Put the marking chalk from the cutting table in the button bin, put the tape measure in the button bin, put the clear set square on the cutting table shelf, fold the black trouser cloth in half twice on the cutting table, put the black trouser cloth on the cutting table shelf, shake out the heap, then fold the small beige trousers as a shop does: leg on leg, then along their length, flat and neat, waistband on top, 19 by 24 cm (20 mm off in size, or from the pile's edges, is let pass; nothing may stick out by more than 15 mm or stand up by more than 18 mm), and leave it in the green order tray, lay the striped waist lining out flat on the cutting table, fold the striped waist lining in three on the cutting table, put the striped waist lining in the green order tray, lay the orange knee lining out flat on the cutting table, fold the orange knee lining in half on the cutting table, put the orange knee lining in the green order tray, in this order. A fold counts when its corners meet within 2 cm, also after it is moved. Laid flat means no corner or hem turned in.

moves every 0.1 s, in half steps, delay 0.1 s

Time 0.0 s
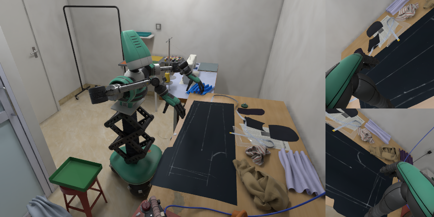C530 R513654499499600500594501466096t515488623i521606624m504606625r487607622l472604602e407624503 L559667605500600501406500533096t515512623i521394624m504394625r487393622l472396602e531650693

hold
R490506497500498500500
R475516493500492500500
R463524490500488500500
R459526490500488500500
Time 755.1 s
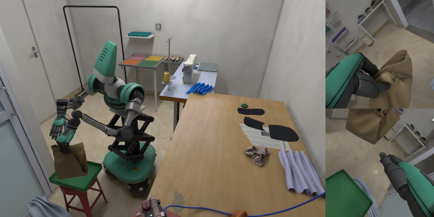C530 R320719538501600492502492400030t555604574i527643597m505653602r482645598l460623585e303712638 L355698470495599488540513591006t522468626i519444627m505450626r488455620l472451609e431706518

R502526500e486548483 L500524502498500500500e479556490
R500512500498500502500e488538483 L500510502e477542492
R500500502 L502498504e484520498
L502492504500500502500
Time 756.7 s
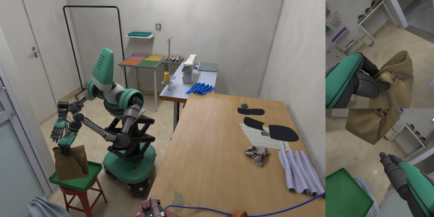C530 R320723538500600492502492400030t555604574i527643597m505653602r482645598l460623585e300722635 L356702471494599487540514591006t522468626i519444627m505450626r488455620l472451609e426718517

hold
hold
hold
hold
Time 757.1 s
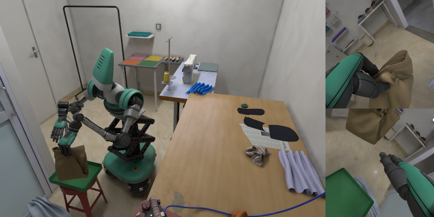C530 R320723538500600492502492400030t555604574i527643597m505653602r482645598l460623585e300722635 L356702471494599487540514591006t522468626i519444627m505450626r488455620l472451609e426718517

hold
hold
hold
hold
hold
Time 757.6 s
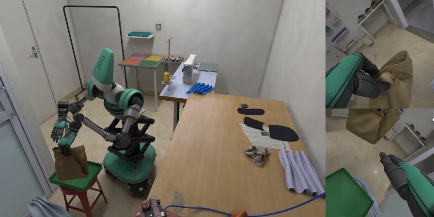C530 R320723538500600492502492400030t555604574i527643597m505653602r482645598l460623585e300722635 L356702471494599487540514591006t522468626i519444627m505450626r488455620l472451609e426718517

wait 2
Rt503498501i499498502
Rt519482511i498490510m500494506r501498502l500500499
Rt522453530i496479519m500481515r502489510l502497504
Rt501425545i496471522m499471519r503482515l505493508
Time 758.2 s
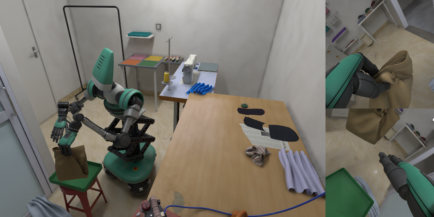C530 R320723538500600492502492400031t560600576i526641600m505652603r482644598l460623585e300722635 L356702471494599487540514591006t522468626i519444627m505450626r488455620l472451609e426718517

Rt458409541i496472517m499463516r504475517l509486514
Rt441426522m500475509r503474514l509485513
Ri499491504m500484504
Rt481480497m500493501r501489505
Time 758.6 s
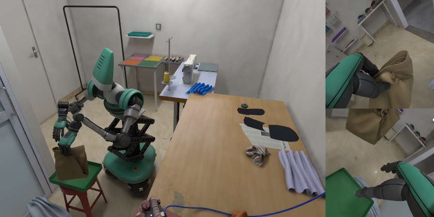C530 R320723538500600492502492400089t540508626i521608623m504614624r486618617l469610598e300722635 L356702471494599487540514591006t522468626i519444627m505450626r488455620l472451609e426718517

Rt494492498l502498502
Rt495497499
R500500504t495509501i500495501m500494500r500494500l501496503 L498498504500502500500
R497502510498500500500t497511501i500490501m500489500r500489500l501492504 L495502511500506500500
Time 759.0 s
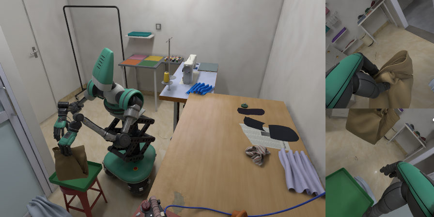C530 R320723538500600492502492400096t518488623i521606624m504607625r487607622l472605602e300722635 L356702471494599487540514591006t522468626i519444627m505450626r488455620l472451609e426718517

R494506521t499513501i500488501m500487500r500489500l500491505 L488506517500510500500
R491508529496498500500t500512500i500488500m500487500r500488500 L483508526500516500500
R487510534494498499500t500512500i500488500m500487500r500488500l500494503 L479510532500520500500
R488512535494498499500t500512500i500489500m500488500r500489500l500491502 L478510535500522500500
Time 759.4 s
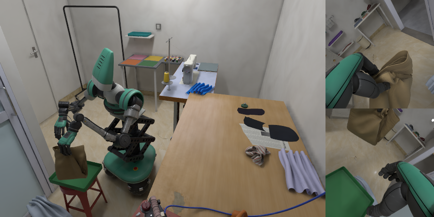C530 R319724541500600490502490400079t515500625i521594626m504595625r487596622l472596606e300723641 L354703473493599488545514588006t523468626i519444627m505450626r488455620l472451609e426719518

R488512535496500500500t500512500i500488500m500488500r500488500l501490502 L477510533500520500500
R488512535496500500500t500502500i500499500m500500501r500493500l500491501 L477512533500520500500
R487512534496498500500t501510499i500496500m500498500r500494500l500494499 L478512535500522500500
R488512535494498499500t500501500i500496500m500496500l499504498 L478512535500522500500
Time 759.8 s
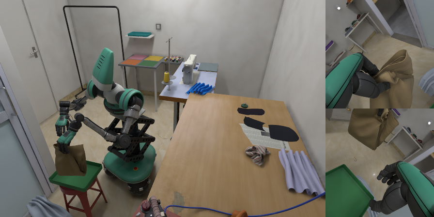C530 R316727549500599486503486401050t515515625i521580626m504580625r487580622l473583611e301723653 L348706481492599489559514579006t523468626i519444627m505450626r488455620l472451609e426722520

R488512535t500503500i500495500r500496500l500500499 L479512532500520500500
R488512535496500500500i500496500m500495500l500497500 L477510533500520500500
R487510534494498501500t500509498i500495499m500499499l500494500 L477510533500522500500
R488512535t500501500i500499500m500499500l500500499 L478510535500522500500
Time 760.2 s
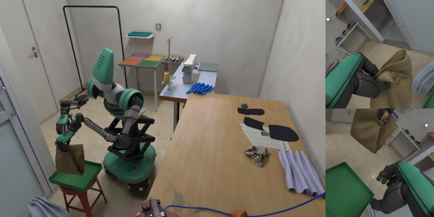C530 R313729557501598482504482402043t515518624i521576626m504576625r488576622l473581609e302720666 L343709488490599490571514569005t524468626i519444627m505450626r488455620l472451609e425724522

R488512535496500500500l500499500 L479512534500520500500
R488512535496500500500 L479512532500520500500
R488512535496498498500 L477512533500522500500
R488512535496498498500t500499500l500499500 L477510533502522500500
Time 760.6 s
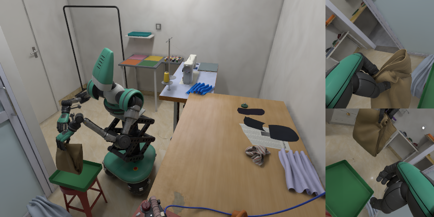C530 R311732564501598478505478403041t515520624i521575626m504576625r488576622l472579609e306717678 L339712495489599491581514557005t524467625i519444627m505450626r488455620l472451609e425725523

R487512534496500500500 L477510533502520500500
R487512534494500501500 L477512533500520502500
R487514534 L477514533500522502500
R489514533496498500500 L477516533500522500500
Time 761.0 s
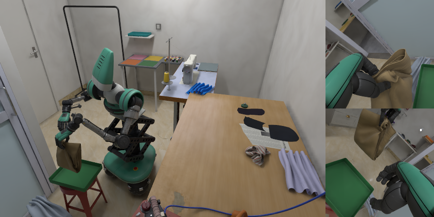C530 R308735571501597474505474404042t515519624i521575626m504575625r488576622l472578609e314717687 L334715502488599494589514544005t525467625i519444627m505450626r488455620l472451609e424727525

R491514531496498500500 L475520533500520500500
R491516527496500498500 L471524533500520500500
R493518525496500498500 L471526533500522500500
R495520525496498500500 L469526533500522500500
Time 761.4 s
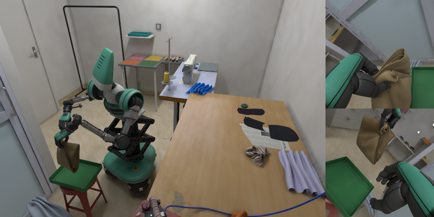C530 R306738577502596471506471405042t515519624i521575626m504575625r488576622l472578609e323719693 L328719509487599496595514530005t525467625i519444627m505450626r488455620l472451609e422728527

R495520525494498501500 L470528535500520502500e496502504
R493518525 L471528533500520502500e501496494
R495518525496500498500 L471528533500522500500e501492492
R495518525496500498500 L471528531500522500500e494496499
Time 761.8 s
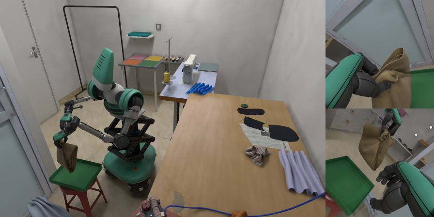C530 R305742583502594467507467406042t515519624i521575626m504575625r488576622l472578609e332721696 L322726517486599498598514515004t525467625i519444627m505450626r488455620l472451609e421728528

R495518525494498501500 L471526533500520500500e490498501
R495518525494498501500 L472528535500520500500e491492495
R493518525 L469526533500522502500e491488493
R493518525496500498500 L471528531500522502500e489490495
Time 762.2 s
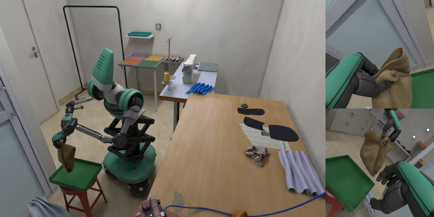C530 R304746588503593463508463407042t515519624i521575626m504575625r488576622l472578609e340722699 L315732524487599500599513499004t526467625i519444627m505450626r488455620l472451609e420727527

R495518525496498498500 L471528533500520500500e487488493
R495518525496498500500 L469528533500520500500e483486494
R495518525496500500500 L469526533500520502500
R495518525494500499500 L471528533500522502500
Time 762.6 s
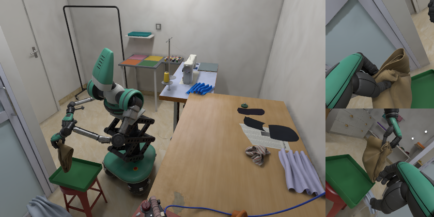C530 R302750593504592460508460409042t515519624i521575626m504575625r488576622l472578609e346722700 L309738531487599502598513484004t526466625i519444627m505450626r488455620l472451609e417724526

R495516525 L475524531500520500500
R496512519496498500500 L478518522500514500500
R497508510 L486512516500510500500
R498504504
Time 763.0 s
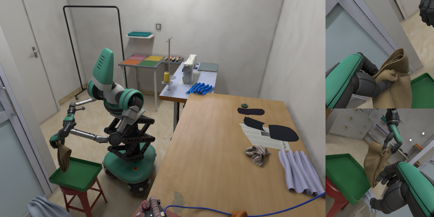C530 R302753597504590457508457410042t515519624i521575626m504575625r488576622l472578609e351723700 L304744537487599503595514471004t527466625i519444627m505451626r488455620l472451609e412724528

R500500502
hold
hold
hold
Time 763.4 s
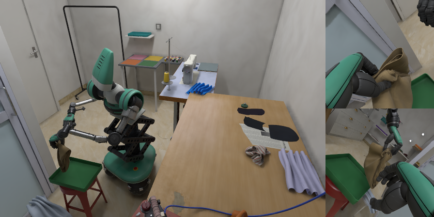C530 R301754598504590456509456411042t515519624i521575626m504575625r488576622l472578609e352723700 L302745538487599504594514469004t527466625i519444627m505451626r488455620l472451609e411724529

hold
hold
hold
hold
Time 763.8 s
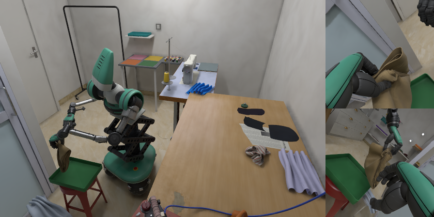C530 R301754598504590457509456410042t515519624i521575626m504575625r488576622l472578609e352723700 L302745538487599504594514469004t527466625i519444627m505451626r488455620l472451609e411724529

hold
hold
hold
hold
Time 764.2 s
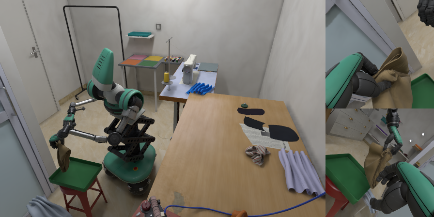C530 R301754598504590457509456410042t515519624i521575626m504575625r488576622l472578609e352723700 L302745538487599504594514469004t527466625i519444627m505451626r488455620l472451609e411724529

hold
hold
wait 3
L500498500500504500500
L500500500500506500500
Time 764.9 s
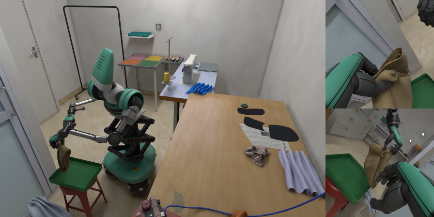C530 R301754598504590457509456410042t515519624i521575626m504575625r488576622l472578609e352723700 L302745538487599504594514469004t527466625i519444627m505451626r488455620l472451609e411724529

L498500500500510500500
L498500500500514498500
L498500500498516498500
L500502498498516498500
